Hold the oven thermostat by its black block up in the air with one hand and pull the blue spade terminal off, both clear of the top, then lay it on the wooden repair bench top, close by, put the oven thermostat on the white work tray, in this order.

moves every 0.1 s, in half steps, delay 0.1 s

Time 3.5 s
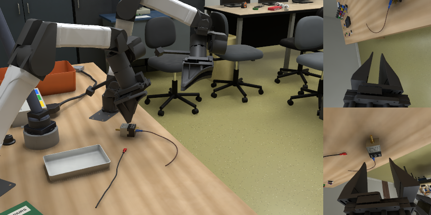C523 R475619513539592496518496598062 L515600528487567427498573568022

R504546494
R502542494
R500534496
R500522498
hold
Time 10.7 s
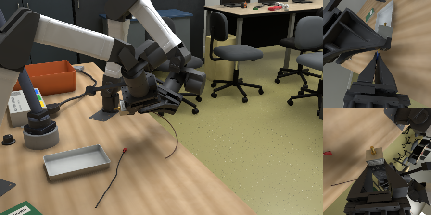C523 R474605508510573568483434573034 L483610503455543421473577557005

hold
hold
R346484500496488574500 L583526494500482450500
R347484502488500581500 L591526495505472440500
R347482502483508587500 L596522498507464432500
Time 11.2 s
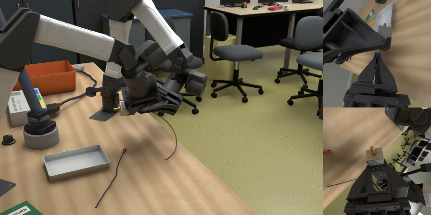C523 R474606508511574567486435574034 L483610503458545421472576558005

R347482502481510587500 L602518500509460431500
R371482506489504569500 L582508498506470448500
hold
L508506501
hold
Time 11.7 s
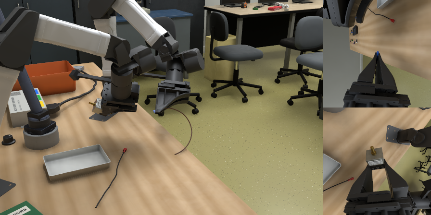C523 R455606508486582556516446583034 L496611502490557418486581558005

L500506502502498500500
hold
R496484498504500502500 L498506504504500500500
R495488486500496496500 L492508501510504499500
R492492473495494488500 L484512501516508499500
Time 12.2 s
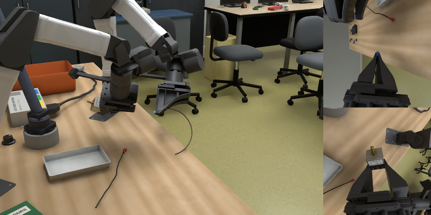C523 R455605507485581557516445582034 L495612503490558419486580559005

R487496459490490479500 L476516498524512498500
R484502449484490473500 L472520498528516498500
R483508440480488468500 L466524497534518497500
R485512435479488466500 L462526497536520499500
R483514436479486466500 L460526497536520499500
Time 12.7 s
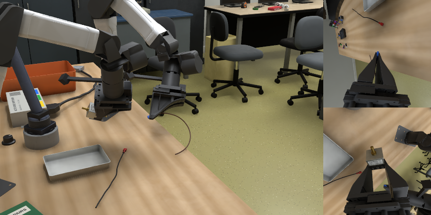C523 R452607496497589546500454589034 L489617503482574435495565576005

R483512438479484466500 L462526497534520499500
R485510441479486466500 L466526495534518499500
R486508443479486466500 L470528496532516499500
R487510441479486464500 L472530496528514500500
R484512443481486466500 L476534496522512500500
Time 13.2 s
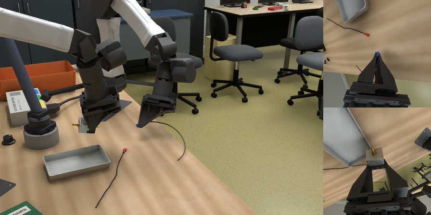C523 R448610482518594529480474595034 L480623502475588460508543590005

R486510445482488469500 L486538497516508499500
R488508453484488473500 L494540500
R491506463488490477500 L498536500504502500500
R492504475491492483500 L496530500
R497502488
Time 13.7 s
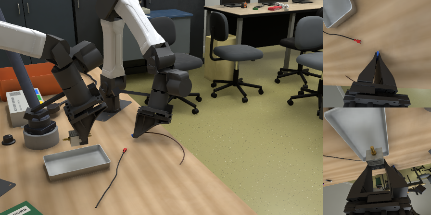C523 R445613471535592519468493594034 L478631502473591470513534593005

L498512500
R502498500500500498500
hold
hold
R502514504 L498508500502500500517
R502532504 L498502500
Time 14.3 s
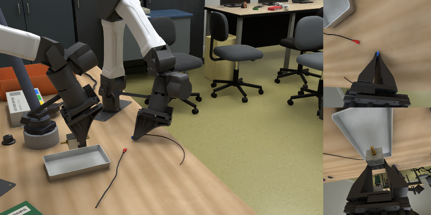C523 R445614470537591518467495594034 L478631501473591470512535593006

R502548502 L498488502
R500554500 L497474512
R500548500 L499448508
R502540500 L506432502
R504532500 L506434500
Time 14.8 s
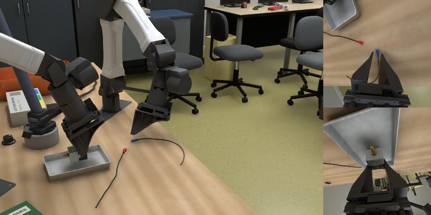C523 R445625470537591518467495594034 L477623502471591470511534593022

R504526500 L502452502
R502518500 L502474504
hold
hold
hold
R502506498500500498520 L504498500
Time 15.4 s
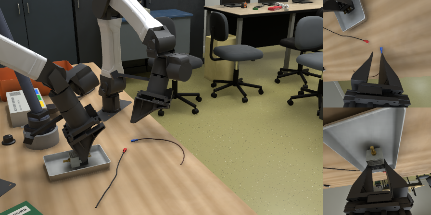C523 R445627470537591518467495594034 L477617502471591470512534593022

R502502498
R502484498 L506498500500500496500
R502462498
R500432498 L504496500
R498410500
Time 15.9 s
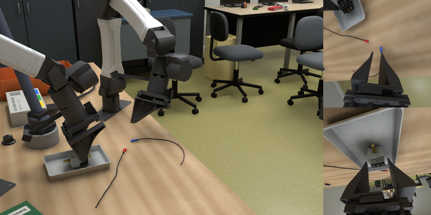C523 R444622469537591518467495594054 L477617502472591471512534593022

R498400498500500498500
R498400498 L504498500
R498416498
R496438498
R496464498
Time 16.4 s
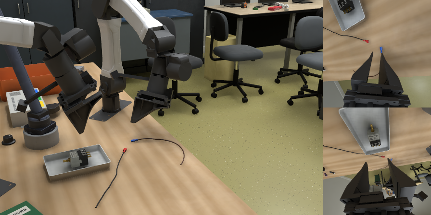C523 R444602469537591518466495594054 L477617502472591470512534593022

hold
hold
hold
hold
hold
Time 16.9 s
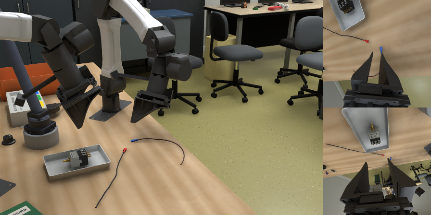C523 R444601469537591518466495594054 L477617502472591470512534593022

hold
hold
hold
hold
hold
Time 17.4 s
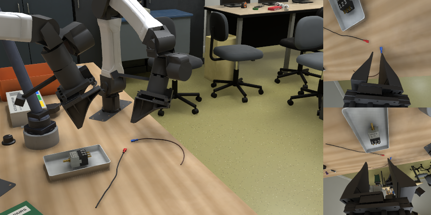C523 R444601469537591518466495594054 L477617502472591470512534593022

done
